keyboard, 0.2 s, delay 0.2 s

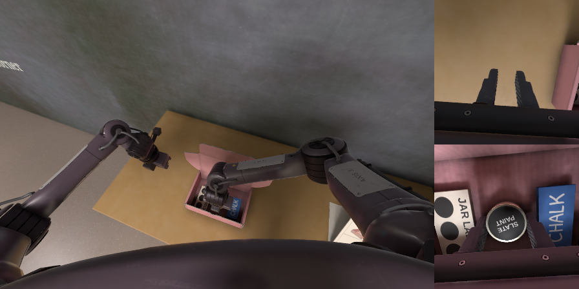R 12 784 233, 6 98 16, 95 0 -32, 53. L -227 662 352, 6 98 19, 95 0 -32, 24. Base. Camera 803, 0 82 57, 100 0 0

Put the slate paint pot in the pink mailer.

R> r10 s1 z15
